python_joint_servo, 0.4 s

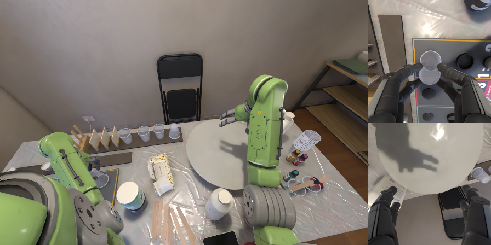R joints -3 -12 92 53 121 147 34, 553 -170 304, 34 2 -94, 0 100 2, 126, tips 18 -74 147, 18 74 147, -18 74 147, -18 -74 147. L joints 52 -38 92 52 50 -135 16, 302 477 120, 0 0 -100, -96 -29 0, 28, tips 18 22 147, 18 -22 146, -18 -22 147, -18 22 147. Torso joints 677. Base. Camera 110 12 781, 65 9 -75, 14 -99 0
right.servo_j([-0.058, -0.217, 1.600, 0.924, 2.109, 2.558, 0.598])
right.gripper.move(0.126)
right.move_thumb(0.018, -0.074, 0.147)
right.move_index(0.018, 0.074, 0.147)
right.move_middle(-0.018, 0.074, 0.147)
right.move_ring(-0.018, -0.074, 0.147)
left.servo_j([0.903, -0.669, 1.611, 0.913, 0.880, -2.355, 0.274])
left.gripper.move(0.028)
left.move_thumb(0.018, 0.022, 0.147)
left.move_index(0.018, -0.022, 0.146)
left.move_middle(-0.018, -0.022, 0.147)
left.move_ring(-0.018, 0.022, 0.147)
torso.move(0.677)
base.move(0.000, 0.000, 0.000)

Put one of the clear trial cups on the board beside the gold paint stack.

left.servo_j([0.907, -0.672, 1.571, 0.945, 0.851, -2.305, 0.238])
left.gripper.move(0.024)
left.move_thumb(0.018, 0.021, 0.146)
left.move_index(0.018, -0.019, 0.146)
left.move_middle(-0.018, -0.018, 0.145)
left.move_ring(-0.018, 0.018, 0.146)
